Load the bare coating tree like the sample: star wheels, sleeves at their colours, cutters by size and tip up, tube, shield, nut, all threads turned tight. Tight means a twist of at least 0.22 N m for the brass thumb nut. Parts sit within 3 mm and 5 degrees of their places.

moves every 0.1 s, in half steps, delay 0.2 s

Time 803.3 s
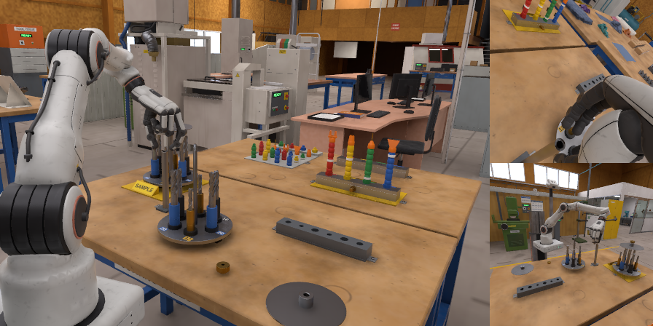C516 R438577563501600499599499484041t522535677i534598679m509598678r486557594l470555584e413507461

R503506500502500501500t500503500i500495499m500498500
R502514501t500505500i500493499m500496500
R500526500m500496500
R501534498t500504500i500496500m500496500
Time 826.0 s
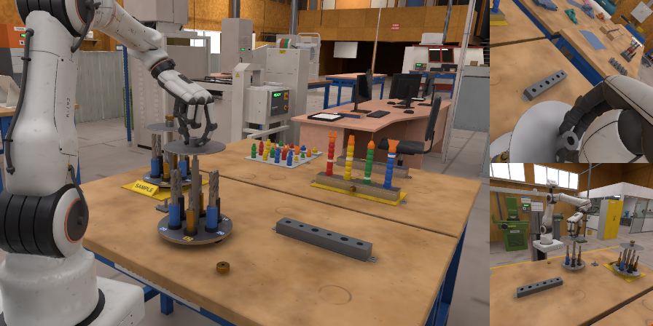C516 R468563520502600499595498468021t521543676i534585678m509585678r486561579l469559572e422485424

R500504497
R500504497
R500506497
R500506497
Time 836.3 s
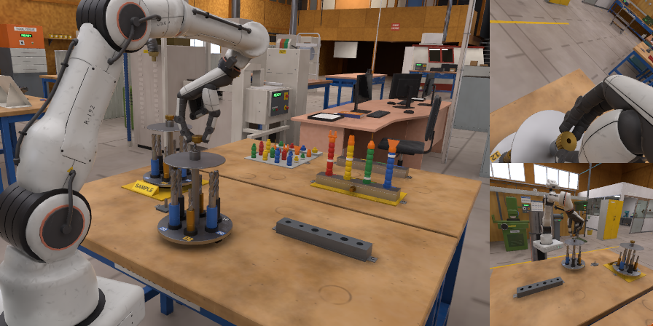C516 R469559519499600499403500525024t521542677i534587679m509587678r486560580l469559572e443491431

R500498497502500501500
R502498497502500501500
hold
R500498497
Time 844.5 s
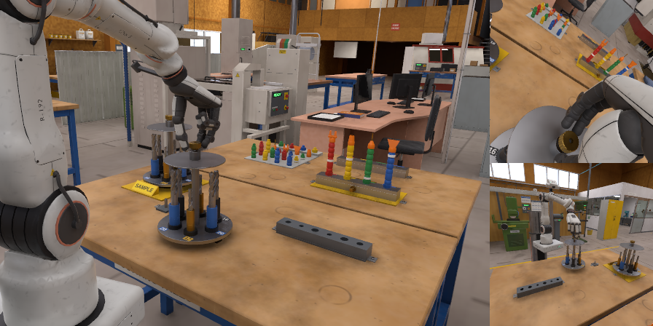C516 R467565520500600499568501574040t521536677i534597678m509597678r486557593l469556584e418481396

R504498498503454502500
R504496498502454501500
R501498498502452501500
R501500498500450503500
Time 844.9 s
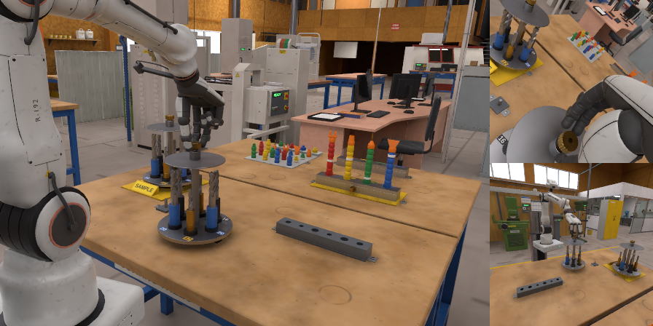C516 R468564520500600499532501595040t521536677i534597678m509597678r486557594l470555585e418481395

R501498498500448503500
R503498500503444502500
R501498498502438504500
R501500498500434503500
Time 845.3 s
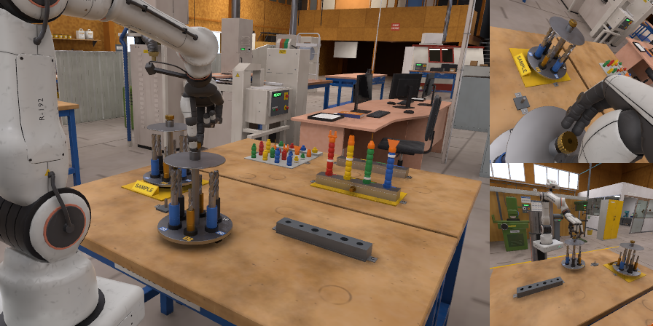C516 R468564520501600499499501600040t521536677i534597678m509597678r486557594l470555585e420481401

R500500500500428503500
R500500500498422503500
R501500498498416503500
R501500498498410503500
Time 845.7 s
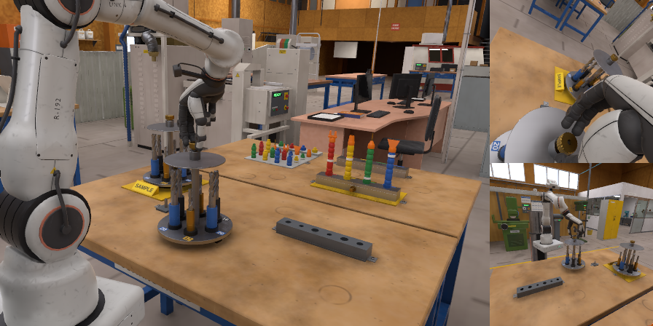C516 R468564520501600501445500583040t521536677i534597678m509597678r486557594l470555585e428483411

R501500498498412503500
R501500498498414503500
R501500498496424502500
R498500499496454502500
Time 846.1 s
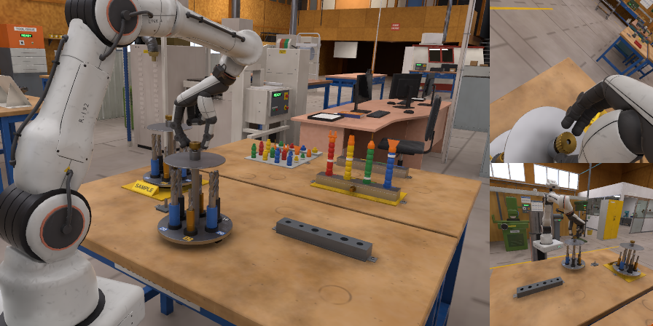C516 R468564520501600502405500531040t521536677i534597678m509597678r486557594l470555585e440489428

R498500499
hold
hold
R500498497497504500500t500502500i499497500m500497500
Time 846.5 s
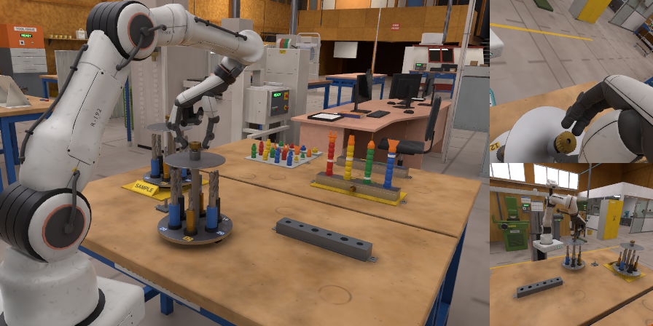C516 R468565520500600501400500503040t521536677i534597678m509597678r486557594l470555585e445495438

R500498497498506499500t500505500i499495500m500495500
R500498497500506500500i500495500m500495500
R500498497500508500500t500504500i500495500m500495500
R500498497500508500500t500499500i500495500m500495500
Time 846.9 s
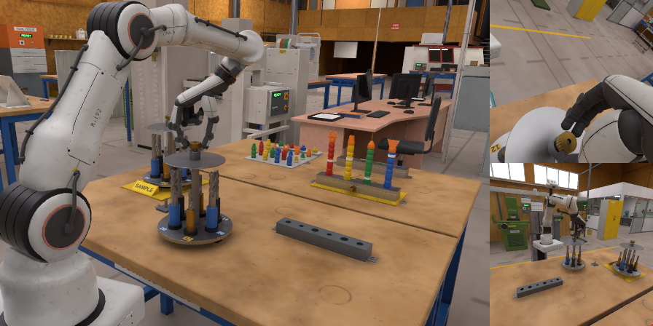C516 R468565520500600499400500505035t521538677i533594678m509594678r486557594l470555585e445495438

R498498499500512500500i500495500m500495500
R498498499500538500500i500495500m500499500
R501500496501568498500i500498500m500501500
R501498496502584497500t501509499i499497499m500497499r500500499l500500499
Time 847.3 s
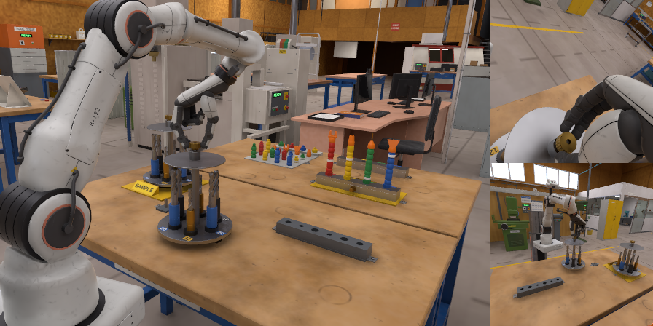C516 R468565521500600499401500516029t521538677i534588678m509588678r486557594l470555585e444494436

R500496497502590497500t502518496i499493497m499491497r500500496l500501497
R501496498504590498500t502526493i498488496m499487495l501500496
R502496497504584498500r500500496l501501496
R500496497504578498500t502525492i498488496m500486494r500500496l501501496
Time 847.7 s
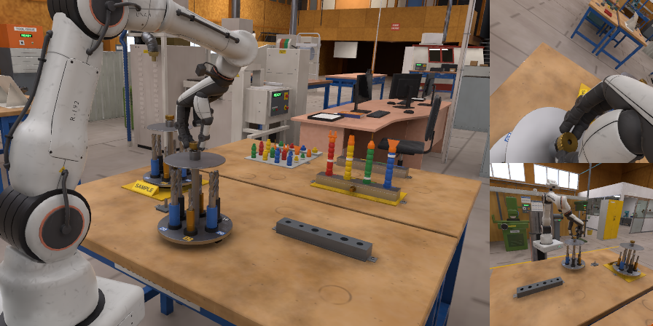C516 R468565520499600497430501571026t521541677i534586678m509588678r486557591l470556582e436486422

R500496497504574495500r500500496
R500496497504568495500r500501496l500501497
R500496497502560497500t503524493r500501496l500501497
R500496497501556496500
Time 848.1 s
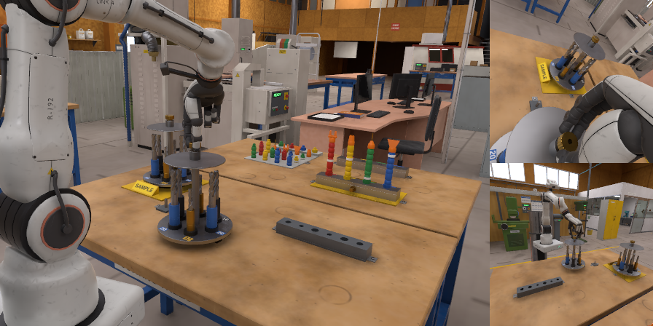C516 R468565520499600499480501598024t521542676i534586678m509588678r486557586l470557578e425482407

R500496497500552497500r499501496l500501497
R500496497500548497500
R498498496500546497500
R498498496500546497500r500502498l500501499
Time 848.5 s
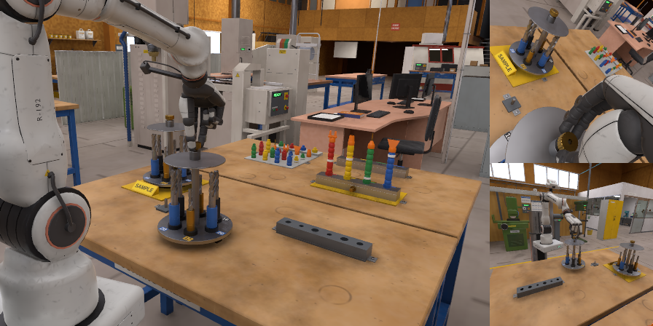C516 R468565521499600499517501598024t521542676i534586678m510588678r486558583l470558575e419481398

R498498496500546497500
R498498496500548497500
R498498496498550499500
R498498496498554499500
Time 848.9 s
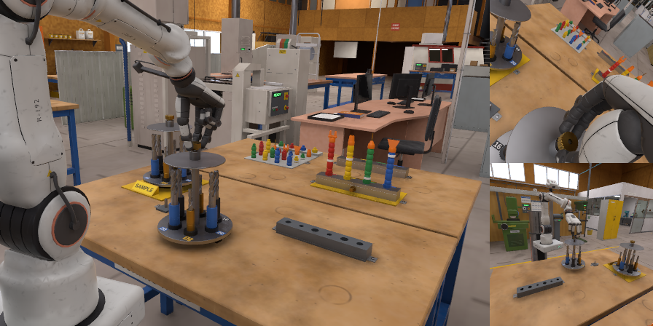C516 R468565521499600500554500584024t520542676i534586678m510589678r486560580l469559573e418481395

R498496496497562498500
R498498496497570498500
R500498497497584498500
R500496497497596498500
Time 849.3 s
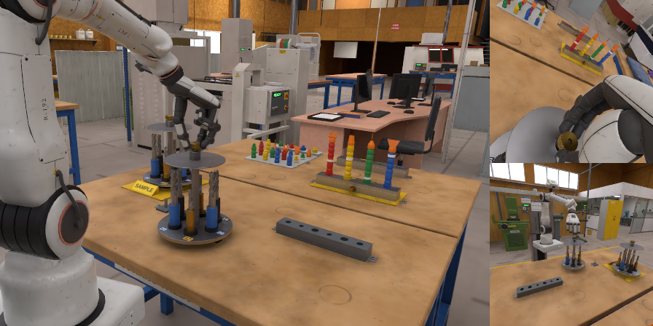C516 R468565521499600500585501553024t521542676i535586678m510589678r486560580l469559573e419481398

R498498499497600498500
R497498498498602499500
R497496498497600500500
R498496499497596500500
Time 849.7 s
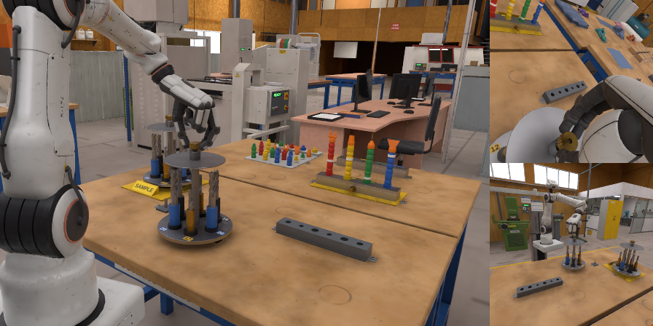C516 R468565521500600501599500484024t521542676i535586678m510589678r486560580l469559573e421483416

R497498498497592500500
R497498498499586502500
R497496498499578502500
R498498499499552502500
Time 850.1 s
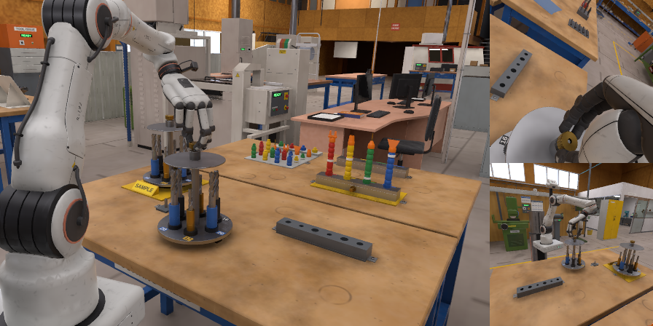C516 R468565520501600501564500423024t521542676i535587678m510589678r486560580l469559573e425491438

hold
hold
hold
R500498497500500500500
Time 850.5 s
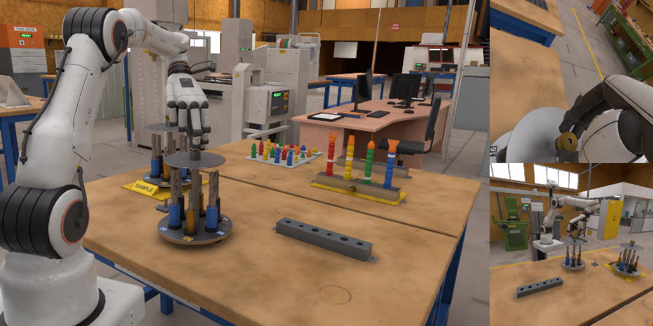C516 R468565520501600500538500407024t521542676i535587678m510589678r486560580l469559573e429497448

hold
Rt504524493r499501499
hold
hold
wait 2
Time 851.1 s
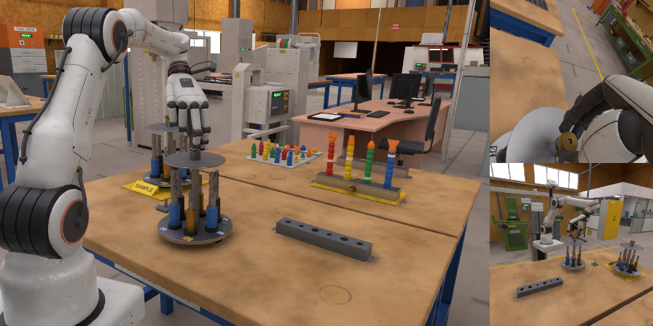C516 R468565520501600500538500407024t522542676i535586678m510589678r485561579l469560572e429497448

hold
R498498499500496500500t502518495i498490497m499488495
R496496499499492502500t501506499i499497499m500496499
R496496499499490502500t500499500i500501500m500501500r501500500l499500500
R498498499502486501500t499499500i500501500m500501500
R500498497502460501500t499498500i500501500m500501500
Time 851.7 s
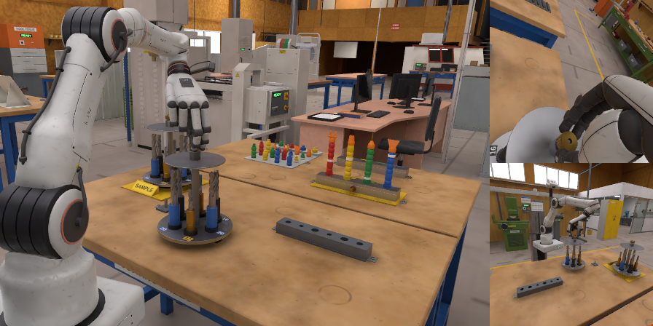C516 R468565520500600500540500408025t522542676i535587678m509589678r485561579l469560572e429497447

R498496496500430500500t499497500i500501500m500502500r499500500l501500500
R498496496500414500500t499494499i499506499m500506499r499499502l501500502
R500496497500408500500t499495500i499507499m500506499r500496504l502498505
R500496497503406500500t499499500i499506500r500498508l502497508
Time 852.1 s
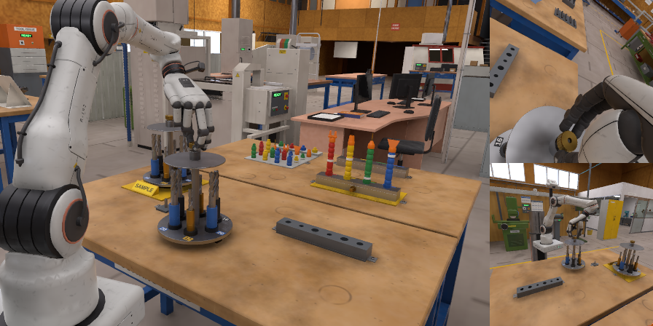C516 R468565520499600499566500425030t522539677i535590678m510591679r486561579l468560572e426492440

R500496497503404500500i499502501r500499506l501498504
R500496497503404500500t500501500m499500500r500500504l500500502
R500498497502404501500r500500503l500500502
R501498496503402502500r500500503
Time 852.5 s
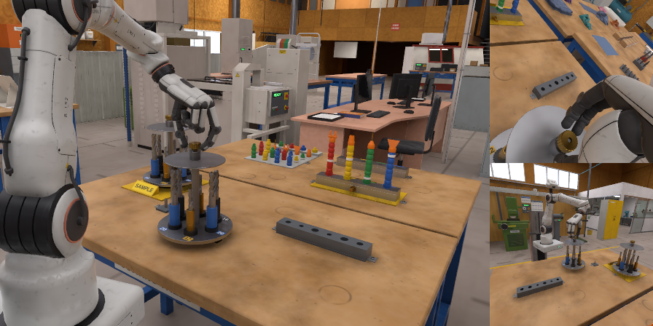C516 R468565520499600498599500487040t521536676i534597678m510597678r486558587l469557579e422484419

R501496496504412501500r500500503l501500502
R501494496504426501500r500500503l501500502
R501496498504438501500r500500503
R502498497504446501500l500499502
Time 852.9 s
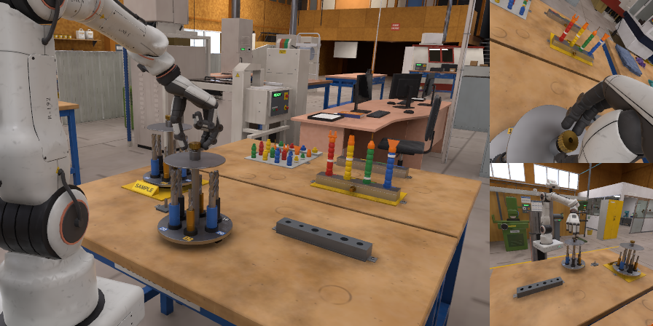C516 R468565520499600498584502555040t521536676i533597678m509597678r486558590l469557581e419481400

R502498497504450501500
R502498497503452502500
R504498498502454501500
R504498498502452501500l501500501
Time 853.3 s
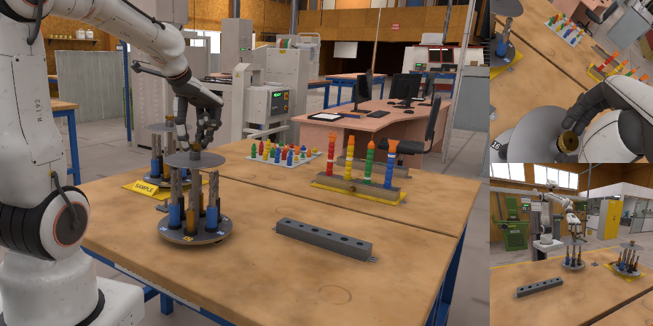C516 R468565520500600499552501585040t521536676i533597678m509597678r486558593l469556584e418481395

R501498498502452501500
R501498498500450503500
R501498498502448504500
R503498500502444504500
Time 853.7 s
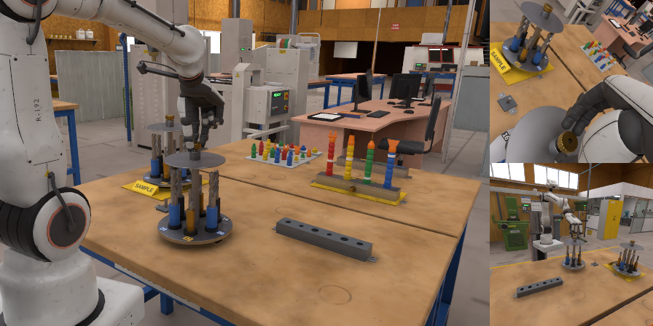C516 R468564520500600499523501597040t521536676i533597678m509597678r486558593l470556585e418481397

R501500498500440503500
R501500498500434503500
R501500498500428503500
R503500500500420503500
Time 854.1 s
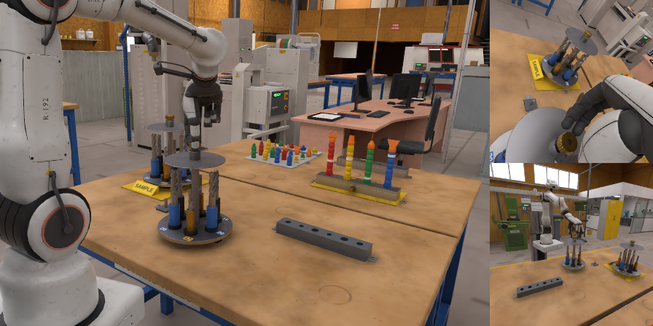C516 R468564520501600499477501597040t521536676i533597678m509597678r486558593l470556585e423482405

R503500500499416504500
R501500498498412503500
R501500498498410503500
R501500498498412503500
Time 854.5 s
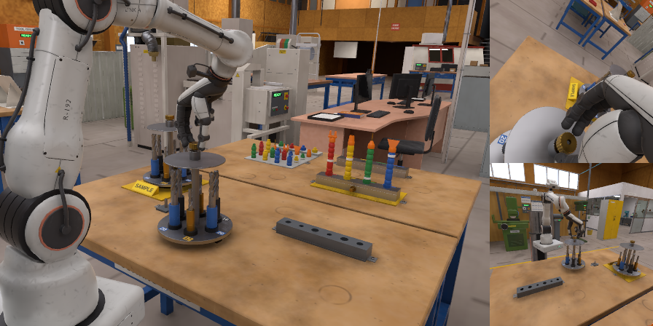C516 R468564520501600501433500574040t521536676i533597678m509597678r486558593l470556585e434485419

R501500498498422503500
R498500499496452502500
R498500499
hold
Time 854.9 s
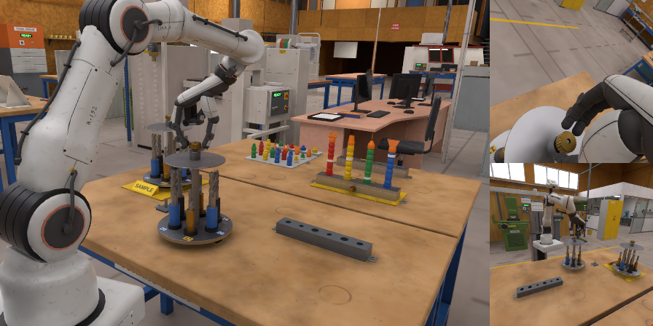C516 R468565520500600502401500510040t521536676i533596678m509597678r486558593l470556585e444493435

hold
R500500497499504502500t500502500i500496499m500497500
R500500497499506502500t500504500i500493499m500495500
R500498497500506500500t500504500i500494500m500495500
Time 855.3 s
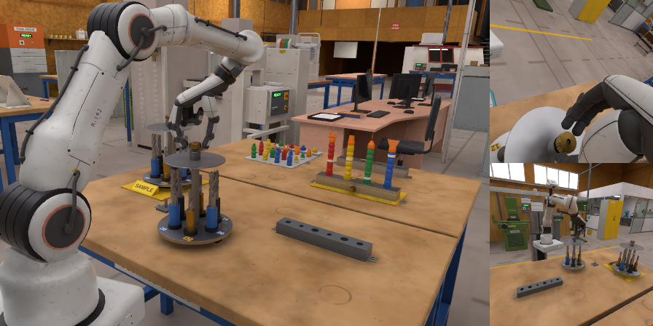C516 R468565520500600500400500503040t521536676i533596678m509597678r486558593l470556585e445495438

R500498497500508500500t500504500i500496500m500495500
R500498497500508500500t500499500i500496500m500495500
R500498497500512500500i500495500m500495500
R500498497501538498500i500501500m500495500
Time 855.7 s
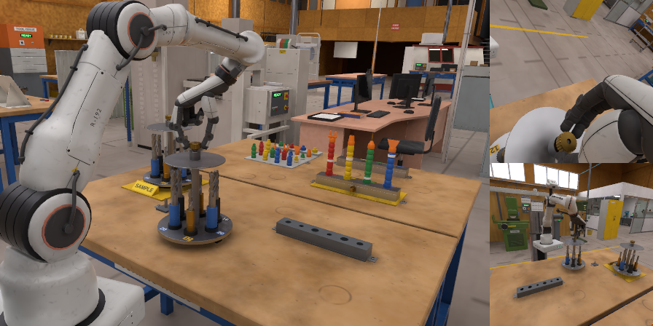C516 R468565520499600500400499507031t521539677i533590678m509592678r486558593l470556585e445494437

R500498497500568497500t501507499i500498499m500498499l500500499
R501496496501584498500t501516497i499494498m500495497r500500497l500500497
R500498497501590498500t502524494i498489497m500490495r500500496l501500496
R500496497504590498500t503524493i498489497m500488495r500500496l501501496
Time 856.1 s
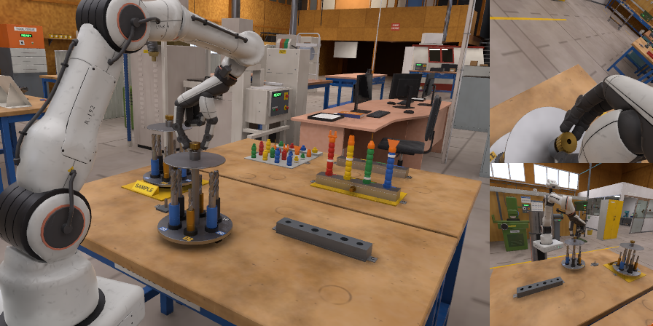C516 R468565520500600498407500536028t521539676i534588678m509588679r486558593l470556585e442490430

R500496497505584497500t503525493i498488497m499487495r500500496l501501496
R498496496504580495500i498488496r500500496l501501497
R500496497502572497500r500501496l500501497
R500498497502566497500r500501496l500501497
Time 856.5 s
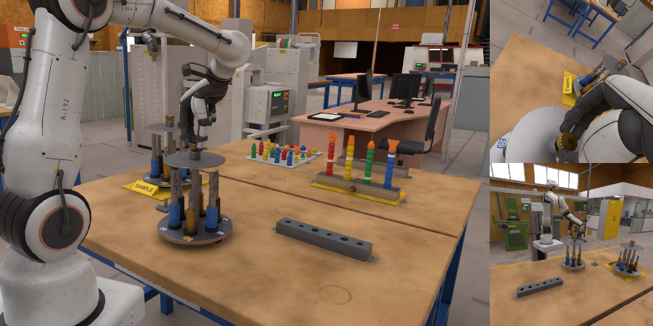C516 R469565520499600498442501582024t521542676i533587678m509588678r486557589l470556580e430483414

R500498497501560496500
R498496499501556496500r499501496l500501497
R500498497501550496500
R498498496500548497500r499501497l500501497
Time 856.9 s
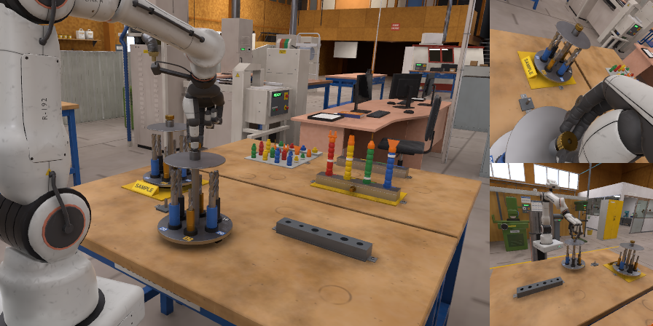C516 R468565520499600499498501600024t521542676i533587678m508587678r486558584l470558576e421481402

R497498498500546497500
R497498498500548497500r500502499
R497498498500548497500
R498498499500548497500
